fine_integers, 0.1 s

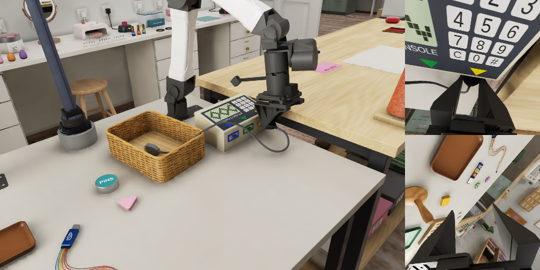R 291 -324 126, 78 16 -61, 28 78 56, 75. L 332 419 42, 17 1 -99, -5 100 0, 31. Camera 844 -187 448, -70 52 -49, 61 79 -4
29090,-32422,12564,6473,21871,5294,7500,33151,41898,4188,-803,29693,51,3110

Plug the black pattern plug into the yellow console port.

29089,-32419,12559,6473,21872,5295,7500,33056,41892,4180,-822,29748,115,2107
